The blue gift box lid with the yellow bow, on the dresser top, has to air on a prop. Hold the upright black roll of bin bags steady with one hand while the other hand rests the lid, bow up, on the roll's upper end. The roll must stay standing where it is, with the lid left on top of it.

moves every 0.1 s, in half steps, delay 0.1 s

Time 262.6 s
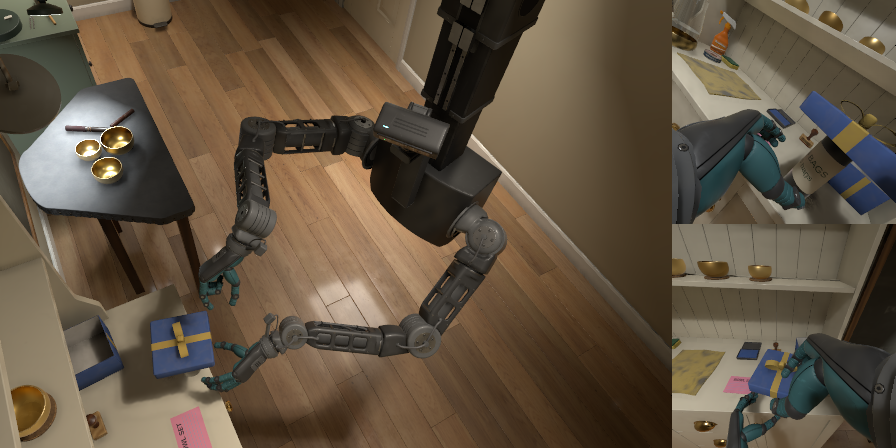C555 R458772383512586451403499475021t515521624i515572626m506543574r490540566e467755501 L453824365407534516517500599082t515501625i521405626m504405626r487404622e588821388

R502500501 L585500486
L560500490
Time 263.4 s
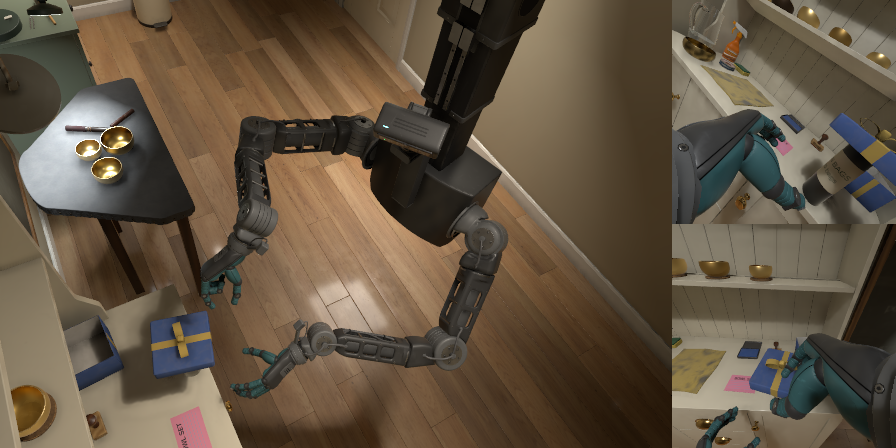C555 R458772384512587451403500475021t515521624i515572626m506543574r490540566e467754501 L469824362407534517517500598082t515502625i521405626m504405626r487404622e607825382

hold
hold
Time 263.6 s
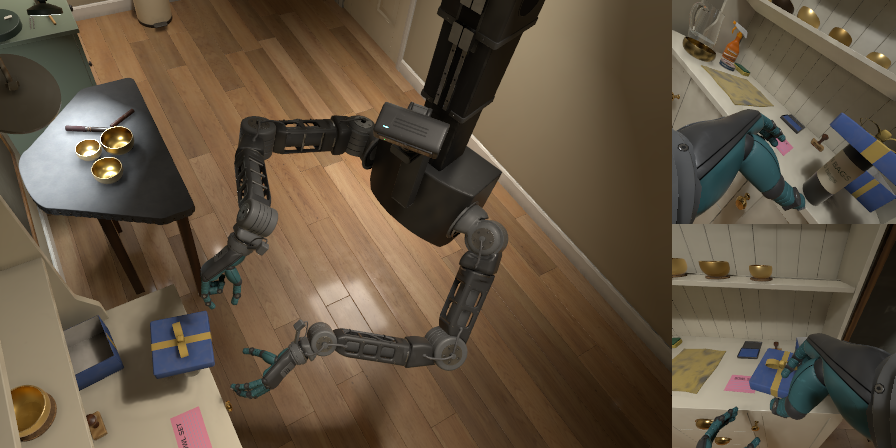C555 R458772384512587451403500475021t515521624i515572626m506543574r490540566e467754501 L469824362407534517517500598082t515502625i521405626m504405626r487404622e607825382

hold
hold
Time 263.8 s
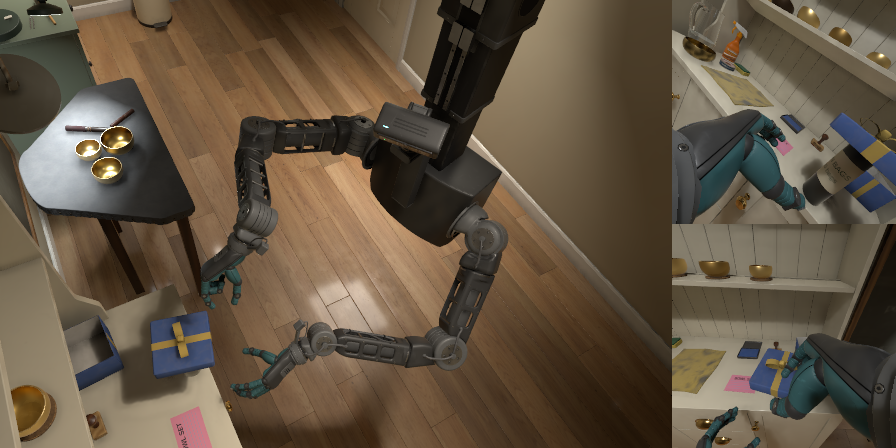C555 R458772384512587451403500475021t515521624i515572626m506543574r490540566e467754501 L469824362407534517517500598082t515502625i521405626m504405626r487404622e607825382

done
